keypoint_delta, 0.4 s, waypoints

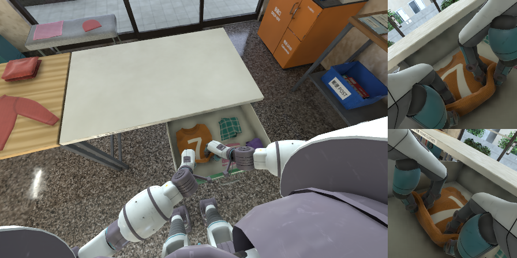R 94 827 236, -15 99 -3, -62 -7 78, 3, tips 24 47 153, 35 69 155, 6 71 153. L -17 828 202, 3 100 7, 9 7 -99, 3, tips 22 -49 152, 28 -71 154, 6 -73 153. Base. Head -15 64. Camera 1512, 0 90 44, 100 0 0

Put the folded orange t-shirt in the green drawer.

R497498499541500451476500532t497471500i494524500m500526501 L501498501507500434498502539t499531502i501476500m500475501 B500500500 E501500
